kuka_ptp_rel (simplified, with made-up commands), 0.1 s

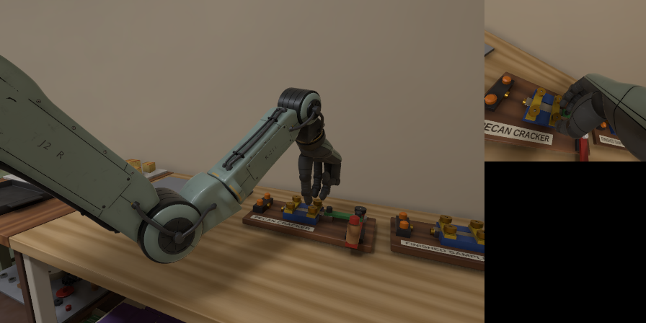R joints 29 36 92 8 -91 -11, 696 -287 98, 0 -1 -100, 96 -27 0, 32, tips 20 30 149, 30 82 150, 8 82 150, -13 49 80. Torso joints 582. Base. Camera -17 -432 362, 87 43 -24, 44 -90 0

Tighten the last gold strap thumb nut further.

PTP_REL {A1 -0.01, A2 -0.17, A3 -0.23, A4 -0.01, A5 0.40, A6 -0.05}
GRIP(32.4)
